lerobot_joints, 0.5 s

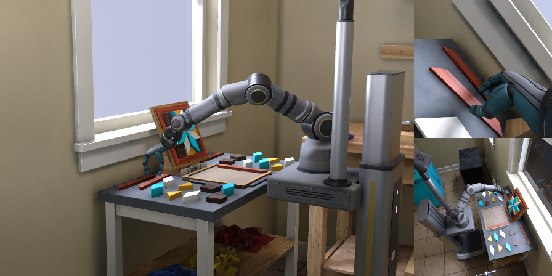R joints -48 54 -38 77 39 23 -5, 612 224 44, 0 0 -100, 99 12 0, 33, tips 13 16 104, 18 62 106, 3 63 106. Torso joints 513. Base. Camera -568 1890 527, 49 -85 -17, -87 -50 1
{"j1.pos": -48.0, "j2.pos": 54.5, "j3.pos": -37.6, "j4.pos": 77.3, "j5.pos": 39.0, "j6.pos": 23.0, "j7.pos": -5.5, "grip.pos": 41, "thumb_x.pos": 12.7, "thumb_y.pos": 16.4, "thumb_z.pos": 104.4, "index_x.pos": 17.9, "index_y.pos": 61.8, "index_z.pos": 105.5, "middle_x.pos": 3.4, "middle_y.pos": 62.5, "middle_z.pos": 105.7, "t1.pos": 512.8, "forward.pos": 0.0, "left.pos": 0.0, "turn_left.pos": 0.0}

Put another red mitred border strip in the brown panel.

{"j1.pos": -47.6, "j2.pos": 55.7, "j3.pos": -37.3, "j4.pos": 76.6, "j5.pos": 39.2, "j6.pos": 22.2, "j7.pos": -5.1, "grip.pos": 42, "thumb_x.pos": 12.8, "thumb_y.pos": 16.2, "thumb_z.pos": 104.4, "index_x.pos": 17.9, "index_y.pos": 61.9, "index_z.pos": 105.5, "middle_x.pos": 3.4, "middle_y.pos": 62.6, "middle_z.pos": 105.6, "t1.pos": 512.8, "forward.pos": 0.0, "left.pos": 0.0, "turn_left.pos": 0.0}
